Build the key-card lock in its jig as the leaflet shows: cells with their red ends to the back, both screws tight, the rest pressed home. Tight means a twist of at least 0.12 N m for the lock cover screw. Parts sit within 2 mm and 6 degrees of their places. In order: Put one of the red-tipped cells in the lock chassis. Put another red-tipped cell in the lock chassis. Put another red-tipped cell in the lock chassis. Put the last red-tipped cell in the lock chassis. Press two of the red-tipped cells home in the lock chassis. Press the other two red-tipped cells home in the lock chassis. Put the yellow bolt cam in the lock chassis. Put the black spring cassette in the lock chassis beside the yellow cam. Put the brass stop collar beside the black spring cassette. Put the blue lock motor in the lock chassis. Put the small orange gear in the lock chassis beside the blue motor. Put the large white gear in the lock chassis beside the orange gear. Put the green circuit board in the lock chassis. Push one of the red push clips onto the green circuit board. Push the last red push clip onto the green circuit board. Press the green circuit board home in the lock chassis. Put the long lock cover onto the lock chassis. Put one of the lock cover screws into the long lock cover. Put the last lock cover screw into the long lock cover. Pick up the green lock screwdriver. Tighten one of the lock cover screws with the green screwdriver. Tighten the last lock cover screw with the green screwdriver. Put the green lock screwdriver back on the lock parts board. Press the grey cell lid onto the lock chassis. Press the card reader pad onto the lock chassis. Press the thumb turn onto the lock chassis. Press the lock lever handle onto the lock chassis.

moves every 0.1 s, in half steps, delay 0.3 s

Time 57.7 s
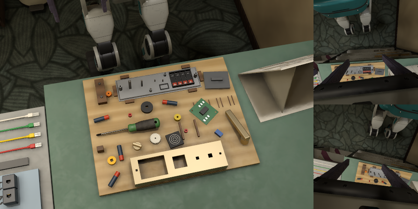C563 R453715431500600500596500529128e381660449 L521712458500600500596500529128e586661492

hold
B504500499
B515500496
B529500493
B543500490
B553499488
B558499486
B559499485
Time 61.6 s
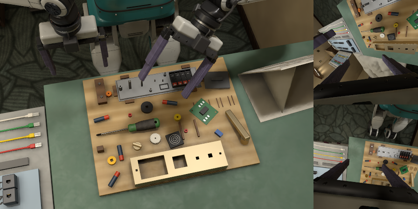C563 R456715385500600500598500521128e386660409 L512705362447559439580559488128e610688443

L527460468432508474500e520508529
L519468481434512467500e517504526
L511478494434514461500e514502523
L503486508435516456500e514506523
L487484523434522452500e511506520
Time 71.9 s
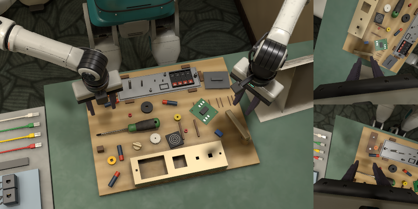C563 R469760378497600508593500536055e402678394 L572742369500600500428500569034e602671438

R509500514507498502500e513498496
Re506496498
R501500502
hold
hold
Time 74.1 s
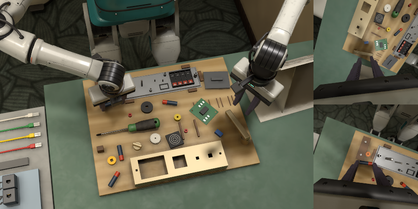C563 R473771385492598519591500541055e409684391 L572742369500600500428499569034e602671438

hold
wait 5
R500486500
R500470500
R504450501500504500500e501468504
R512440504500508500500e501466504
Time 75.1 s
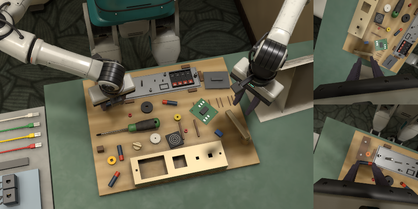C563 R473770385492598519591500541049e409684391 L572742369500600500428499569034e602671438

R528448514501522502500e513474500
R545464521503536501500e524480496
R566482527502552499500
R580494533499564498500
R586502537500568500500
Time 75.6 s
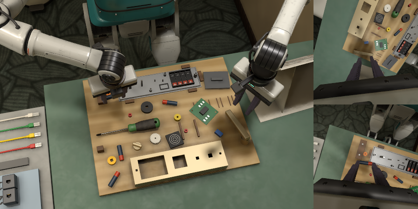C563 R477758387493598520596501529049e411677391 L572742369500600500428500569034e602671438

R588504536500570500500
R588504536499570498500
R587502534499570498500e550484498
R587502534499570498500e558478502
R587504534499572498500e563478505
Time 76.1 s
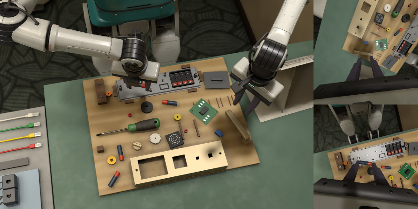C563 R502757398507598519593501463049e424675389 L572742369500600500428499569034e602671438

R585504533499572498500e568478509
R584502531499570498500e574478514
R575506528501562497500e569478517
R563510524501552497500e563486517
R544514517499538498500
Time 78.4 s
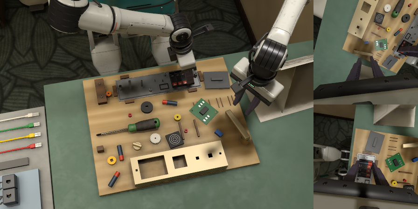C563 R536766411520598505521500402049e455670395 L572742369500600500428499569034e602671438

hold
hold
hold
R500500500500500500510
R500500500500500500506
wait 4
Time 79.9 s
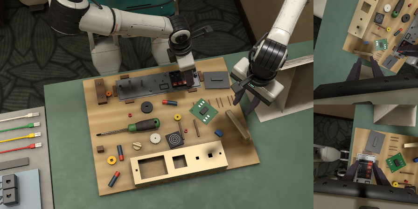C563 R536767411521598504521500402055e455670394 L572742369500600500428499569034e602671438

R477478470499490504500
R464484447498484507469
R449492428497480509500
R440498414496476512500
R436500407496472512500
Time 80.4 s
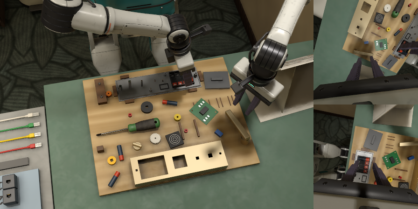C563 R530762402517598505529500404055e450669393 L572742369500600500428499569034e602671438

R433500406494472513500
R433500406492472513500
R435500406492472513500
R435500406492472513500
R435498406491472511500e485502499
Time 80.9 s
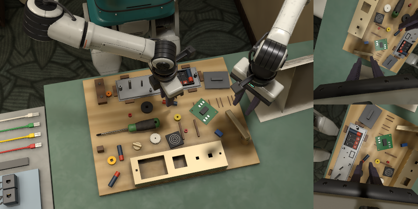C563 R514761380506600503551500414024e440672390 L572742369500600500428500569034e602671438

R435498404491474511500e487500500
R435498404489474510500
R436498403489472510500
R436498403489472510500
R440500408490474509500
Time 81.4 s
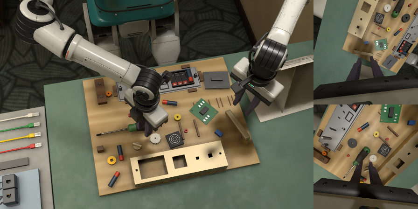C563 R497761353496600495571500430024e435674390 L572742369500600500428499569034e602671438

R445500415490476508500
R453498427489478506500
R464498442491482505500
R477498461494490502500
R486498477496494501500
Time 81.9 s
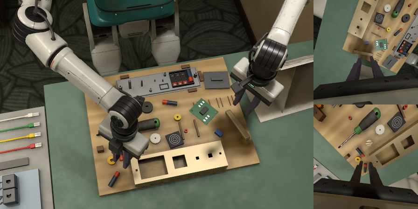C563 R481761329491598485586500448024e433678389 L572742369500600500428500569034e602671438

hold
R499500496
hold
hold
hold
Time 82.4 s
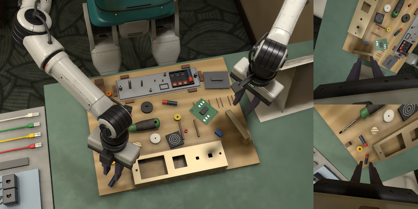C563 R478760323491598482589500454024e433679389 L572742369500600500428499569034e602671438

hold
R501508502
R503518501
R502530499500502500500
R502536499
R499534498
R500528500
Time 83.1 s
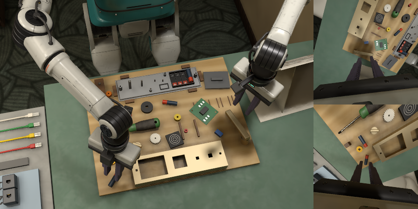C563 R478763323491598482588500453024e434681388 L572742369500600500428499569034e602671438

R500520500
R502514499
R502510499
R500508500
hold
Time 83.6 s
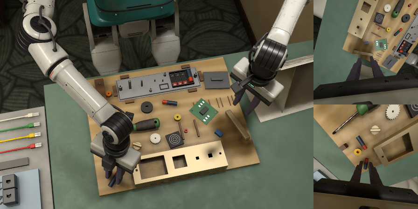C563 R478771323490598482588500453024e435685388 L572742369500600500428499569034e602671438

hold
hold
R500498500500500500483
hold
hold
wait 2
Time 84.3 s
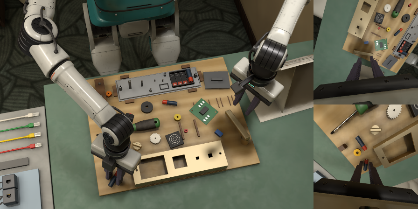C563 R478772323490598482588500453024e435685388 L572742369500600500428499569034e602671438

hold
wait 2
R500490500
R501476502500502500500
R504460505500506500500
R507454515500512500500
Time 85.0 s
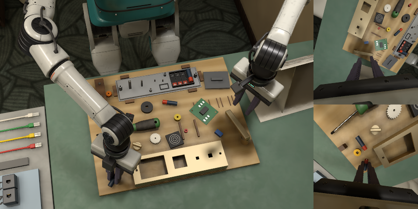C563 R478771323490598482588500453013e435685388 L572742369500600500428499569034e602671438

R517460532500526500500
R525472551500540500500e516466503
R535486568500556500500
R541494581502568499500
R545498586502572499500
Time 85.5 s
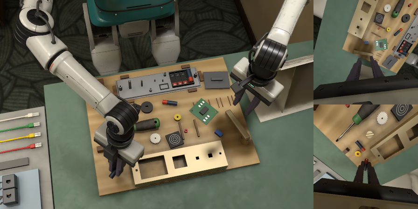C563 R481761330487598483577499437013e435677389 L572742369500600500428499569034e602671438

R546498588502572499500
R546498590500572500500
R548498589500572500500
R548500589502574499500
R548500589502574499500e530490509
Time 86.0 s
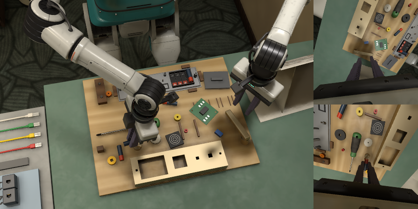C563 R495760356479598496515499401013e443673391 L572742369500600500428499569034e602671438

R548498587500572500500e529484511
R550498587500572500500
R550498589502574499500
R550498589501574497500
R552498586499572498500
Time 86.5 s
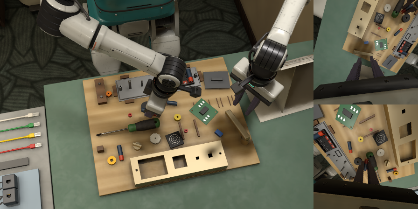C563 R506760378481598509455499411013e451670393 L572742369500600500428499569034e602671438

R551500584500570500500
R547502577502566499500
R541504567502558499500
R529512549502542499500e518486511
R518518530500526500500e515494508
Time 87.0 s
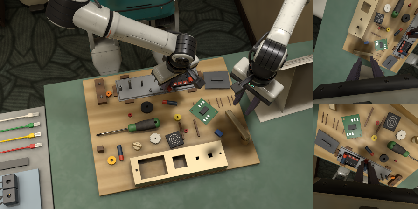C563 R520760401491598518409500458013e456666396 L572742369500600500428499569034e602671438

R508520512500514500500
R501522504
R500516500
R500508500
R500504500
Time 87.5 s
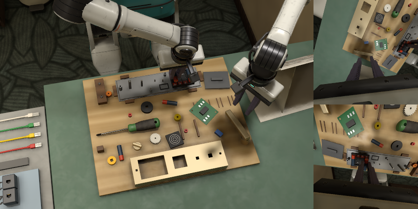C563 R524764409495598520402500480013e460665398 L572742369500600500428499569034e602671438

hold
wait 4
R499502498
R499504498
R499506498
R500508500
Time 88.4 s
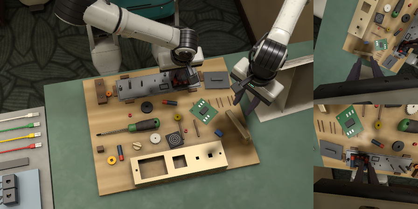C563 R524766409495598520402500479013e460666397 L572742369500600500428499569034e602671438

R500508500
R500506500
R500506500
hold
hold
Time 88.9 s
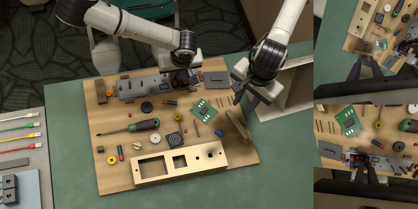C563 R524767409495598520402500479013e460667397 L572742369500600500428499569034e602671438

hold
R500500500500498500510
R499500498500498500506
hold
hold
hold
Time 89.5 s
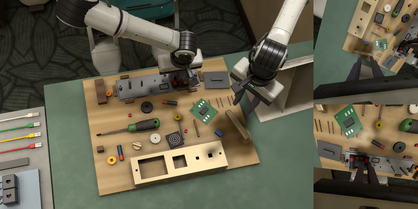C563 R524768409495598520402500478013e461668397 L572742369500600500428499569034e602671438

hold
hold
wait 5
R500494500
R500486500
R501478496497504499500
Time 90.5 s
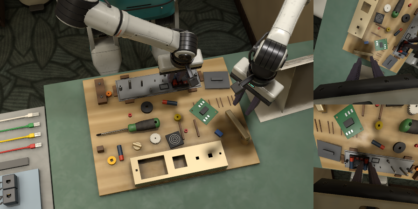C563 R524768409495598520402500479019e460668397 L572742369500600500428499569034e602671438

R498474488496506499540
R496474474493514498500
R492480456489522497500
R489486441483528499500
R489490434481532500500
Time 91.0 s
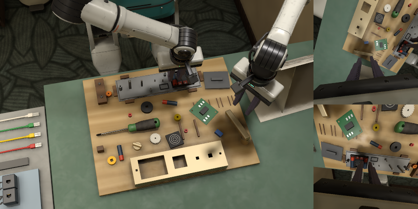C563 R523762404498599516401500487042e458663398 L572742369500600500428499569034e602671438

R489494441484528501500
R490496451487522500500
R493496466490516501500
R496498480494510502500
R499500492
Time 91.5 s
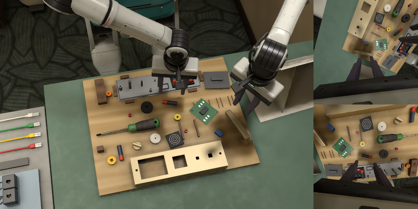C563 R521760390501600503400500510059e455657399 L572742369500600500428499569034e602671438

hold
hold
hold
hold
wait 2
R501500502
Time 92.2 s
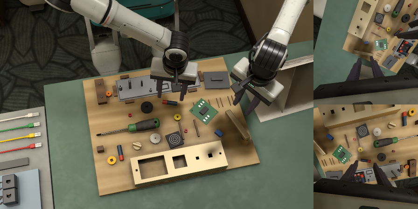C563 R520760387500600500401500514059e455657400 L572742369500600500428499569034e602671438

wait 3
R500508500
R500516500
R498528501
R498534501497500499500
R500534500
R500528500500500500500
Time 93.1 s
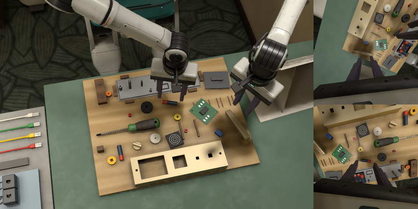C563 R520763388500600500401500514059e456659399 L572742369500600500428499569034e602671438

R501520497
R499514498
R500510500
R501508502
R500504500
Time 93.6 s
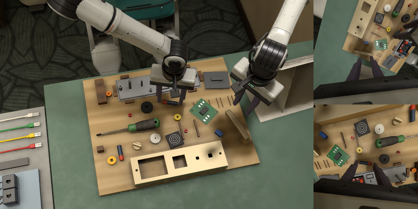C563 R521770387500600500401500514059e458662398 L572742369500600500428499569034e602671438

hold
hold
R500498500500500500480
hold
hold
hold
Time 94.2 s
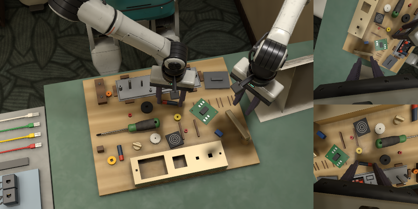C563 R520771388500600500401500514059e458663398 L572742369500600500428499569034e602671438

hold
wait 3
R500498500
R500494500
R501488502500496500500
R501484504500490500500
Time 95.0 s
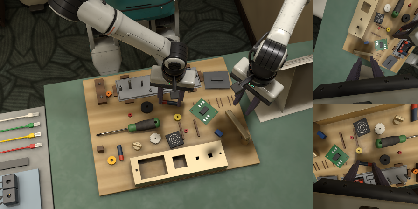C563 R520771388500600500401500514049e458662398 L572742369500600500428499569034e602671438

R505482509500480500500
R509484514500468500500
R511486522500452500500
R513488525500440500500
R515490527500434500500
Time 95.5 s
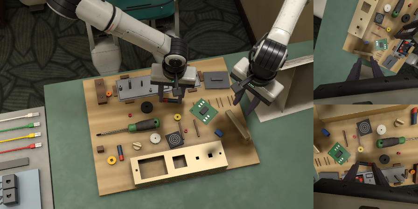C563 R521767389500600500400500503049e457661398 L572742369500600500428499569034e602671438

R516490529500434500500
R516490529500434500500e509502503
R516488529500434500500
R516488529500432500500
R516490529500432500500
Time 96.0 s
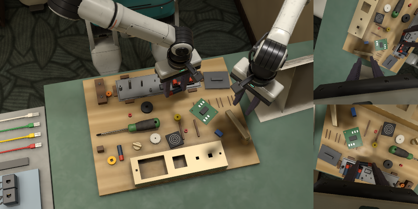C563 R525764396500600500415500447049e458662399 L572742369500600500428499569034e602671438

R516490529500434500500
R516490529500434500500
R516490529500434500500
R515490527500434500500
R514494523500442500500
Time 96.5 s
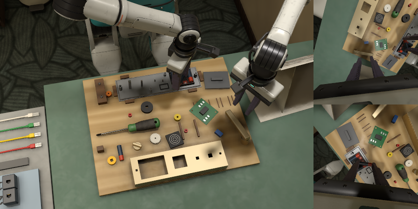C563 R529761404501600499463500407049e460664399 L572742369500600500428499569034e602671438

R511500520500454500500
R509510514502468499500
R504518507503482501500
R501520502500492500500
R500518500
